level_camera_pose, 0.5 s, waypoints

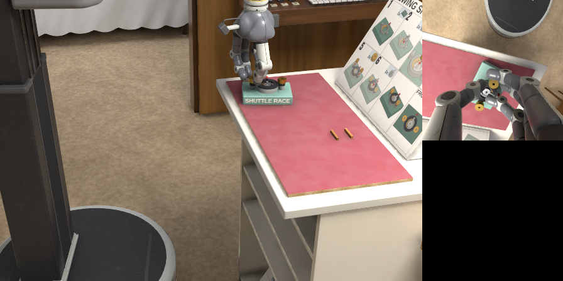R 107 636 1413, -1 100 0, -40 0 91, 28, tips 0 -25 176, 30 -4 167, 0 27 178, -30 -4 167. Base. Camera 717, 0 51 86, 100 1 0
R527659603499600500460500591028t500500500i500500500m500500500r500500500 B500500500

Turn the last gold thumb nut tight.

R527659604500600500402500519028i500500501r500501500
